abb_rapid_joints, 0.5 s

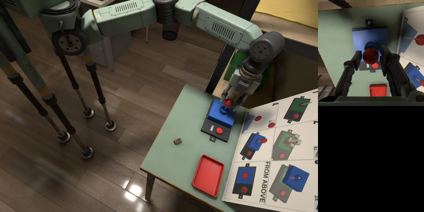R joints -50 104 94 67 75 91 -107, 834 165 108, 0 -1 -100, 100 -1 0, 42. Torso joints 591. Base. Camera 757 -349 617, -23 55 -80, 87 49 8
MoveAbsJ [-49.5,104.1,94.1,67.4,75.0,91.3,-107.0], vmax, fine, tool0;
g_MoveTo 41.9;
Set_torso [590.9];
Set_base [0.0,0.0,0.0];

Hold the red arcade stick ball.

MoveAbsJ [-49.2,105.9,96.7,67.4,72.7,89.9,-142.9], vmax, fine, tool0;
Set_base [-0.1,0.2,0.0];
